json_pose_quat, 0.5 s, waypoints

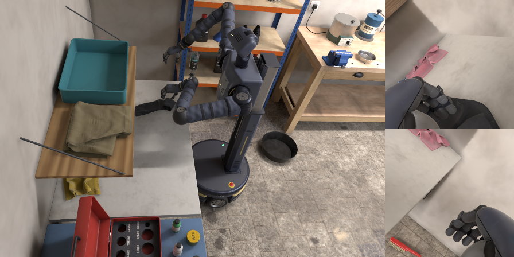R 395 -441 895, 9 1 -100, 99 10 9, 55, tips 15 12 124, 21 82 125, 4 82 125, -13 82 122, -27 84 109. L 430 -89 883, 19 -6 -98, -93 31 -20, 33, tips 15 -23 124, 21 -70 125, 4 -71 125, -13 -71 122, -27 -73 110. Base. Camera 598 1382 2204, -17 -66 -73, -99 10 13
{"right": {"position": [0.395, -0.441, 0.895], "rotation": [0.029, 0.670, 0.741, 0.033], "gripper": 0.055, "thumb": [0.015, 0.012, 0.124], "index": [0.021, 0.082, 0.125], "middle": [0.004, 0.082, 0.125], "ring": [-0.013, 0.082, 0.122], "little": [-0.027, 0.084, 0.109]}, "left": {"position": [0.430, -0.089, 0.883], "rotation": [0.062, -0.581, 0.807, -0.082], "gripper": 0.033, "thumb": [0.015, -0.023, 0.124], "index": [0.021, -0.070, 0.125], "middle": [0.004, -0.071, 0.125], "ring": [-0.013, -0.071, 0.122], "little": [-0.027, -0.073, 0.110]}, "base": [0.000, 0.000, 0.000]}

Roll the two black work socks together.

{"right": {"index": [0.021, 0.082, 0.126]}, "left": {"position": [0.417, -0.084, 0.883], "rotation": [0.072, -0.584, 0.802, -0.101], "middle": [0.004, -0.070, 0.125]}}
